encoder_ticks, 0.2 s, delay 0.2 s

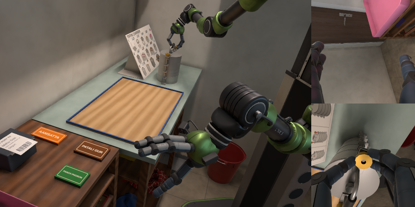R joints 87 45 53 39 -92 100, 184 -863 209, -1 1 -100, -100 6 2, 19, tips 0 -20 143, 12 16 145, -12 17 145. L joints 11 -6 129 0 -92 0, 565 316 294, 92 19 -34, -33 -6 -94, 126, tips 0 75 145, 12 -74 147, -12 -74 147. Torso joints 718. Base. Camera 673 670 663, -23 -84 -49, -97 19 12
3036,2565,2648,2492,997,3190,19,0,-20,143,12,16,145,-12,17,145,2178,1979,3511,2048,999,2046,126,0,75,145,12,-74,147,-12,-74,147,718,0,0,2048

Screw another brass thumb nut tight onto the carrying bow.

2995,2442,2868,2220,1253,3834,4,0,0,136,12,0,140,-12,1,140,2179,1978,3511,2049,1000,2046,126,0,75,145,12,-74,147,-12,-74,147,718,0,0,2048
